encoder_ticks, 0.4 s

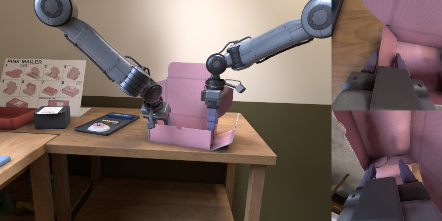R joints 2 18 -51 86 -43 -70 6, 247 -61 877, -2 0 -100, 100 -5 -2, 67. L joints -11 24 -65 80 41 -27 36, 271 139 840, 64 -2 -77, -5 -100 -1, 49. Torso joints 705. Base. Camera -635 -127 1130, 94 26 -24, 27 -96 2
2076,2248,1468,3031,1560,1256,2113,67,1922,2325,1313,2955,2511,1743,2460,49,705,0,0,2048

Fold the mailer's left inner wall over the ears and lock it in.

2080,2248,1467,3014,1563,1266,2108,68,1927,2328,1321,2938,2497,1755,2475,23,704,0,0,2048
